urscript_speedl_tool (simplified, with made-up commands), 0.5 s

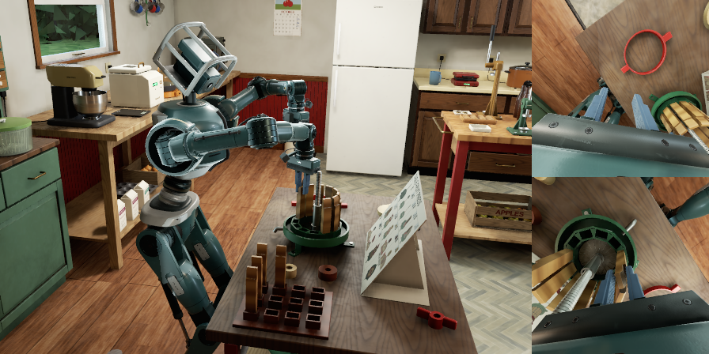R 139 616 1594, -1 100 0, -75 -1 66, 21. L 128 518 1894, 0 100 0, 59 -1 -81, 44. Base. Camera 799, 1 34 94, 100 -2 0

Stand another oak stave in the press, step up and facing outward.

right: speedl(in_tool([0.000, 0.000, -0.002, 0.00, 0.00, 0.00]), a=5)
right: rq_move(181)
left: speedl(in_tool([0.000, 0.000, 0.000, 0.00, 0.00, 0.00]), a=5)
left: rq_move(154)
set_base([0.000, 0.000, 0.000])
